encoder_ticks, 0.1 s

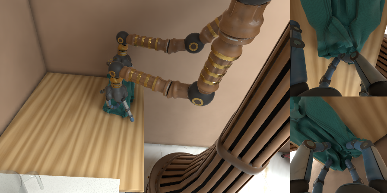R joints -22 31 1 55 0 -87 71, 713 9 91, 0 0 -100, 64 -77 0, 74, tips 0 -47 179, 47 0 179, 0 46 179, -46 0 179. L joints -84 14 98 93 -8 -87 70, 561 209 50, 8 -9 -99, -9 -99 8, 0, tips 0 9 176, 141 0 162, 0 -6 175, -142 0 161. Torso joints 625. Camera -21 806 827, 42 -65 -63, -78 -62 12
1799,2403,2054,2679,2045,1063,2861,74,0,-47,179,47,0,179,0,46,179,-46,0,179,1091,2209,3164,3104,1960,1054,2849,0,0,9,176,141,0,162,0,-6,175,-142,0,161,625

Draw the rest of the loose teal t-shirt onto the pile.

1799,2403,2054,2679,2045,1063,2860,79,0,-50,179,50,0,179,0,50,179,-50,0,179,1096,2209,3161,3092,1961,1065,2849,0,0,7,175,140,0,163,0,-3,173,-140,0,162,625
